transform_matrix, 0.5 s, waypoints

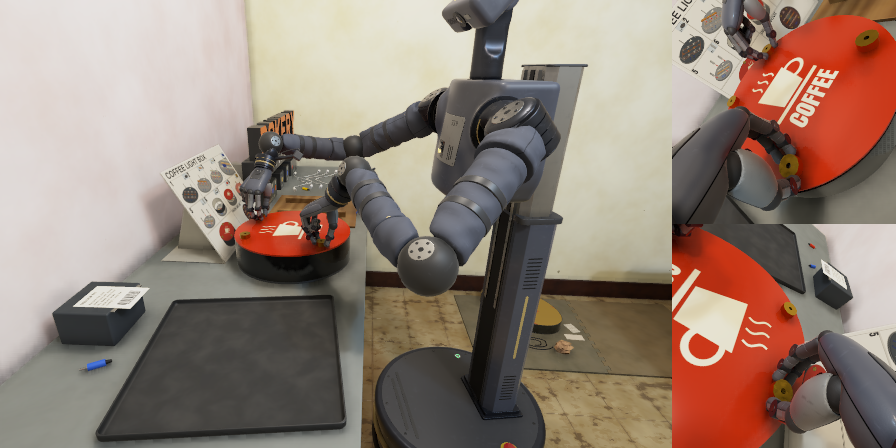R 607 -174 99, 0 1 -100, 44 90 1, 18, tips 17 30 124, 23 62 124, 6 64 125, -9 40 59, -21 40 54. L 438 29 100, 1 0 -100, -76 65 -1, 19, tips 15 -29 124, 24 -64 125, 6 -63 124, -9 -40 59, -21 -40 53. Base. Camera 482 927 504, -8 -92 -37, -100 9 0
right matrix: -0.900 0.436 0.004 0.607 0.436 0.900 0.013 -0.174 0.002 0.013 -1.000 0.099; gripper: 0.018; thumb: 0.017 0.030 0.124; index: 0.023 0.062 0.124; middle: 0.006 0.064 0.125; ring: -0.009 0.040 0.059; little: -0.021 0.040 0.054
left matrix: -0.651 -0.759 0.013 0.438 -0.759 0.651 0.001 0.029 -0.009 -0.009 -1.000 0.100; gripper: 0.019; thumb: 0.015 -0.029 0.124; index: 0.024 -0.064 0.125; middle: 0.006 -0.063 0.124; ring: -0.009 -0.040 0.059; little: -0.021 -0.040 0.053
base: 0.000 0.000 0.000

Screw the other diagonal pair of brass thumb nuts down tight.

right matrix: -0.076 0.997 0.015 0.610 0.997 0.076 0.003 -0.176 0.001 0.015 -1.000 0.099; gripper: 0.003; thumb: 0.017 0.047 0.119; index: 0.022 0.056 0.123; middle: 0.006 0.054 0.121; ring: -0.010 0.042 0.056; little: -0.021 0.041 0.052
left matrix: -0.995 0.095 -0.006 0.438 0.095 0.995 -0.015 0.027 0.004 -0.016 -1.000 0.100; gripper: 0.004; thumb: 0.017 -0.045 0.119; index: 0.023 -0.054 0.123; middle: 0.006 -0.058 0.122; ring: -0.010 -0.042 0.056; little: -0.021 -0.041 0.051
